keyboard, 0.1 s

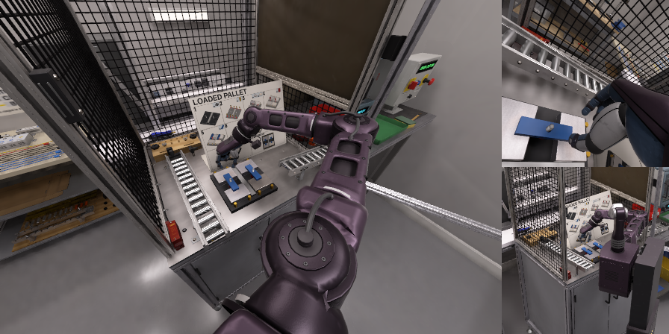R -87 412 446, -4 100 -4, -99 -5 -12, 19, tips 12 17 104, 13 61 105, 5 37 62, -8 33 55, -18 33 50. Base. Head -60 43. Camera 515, 0 68 73, 100 0 0

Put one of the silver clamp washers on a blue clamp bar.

> a1 r3 w4 e4 j1
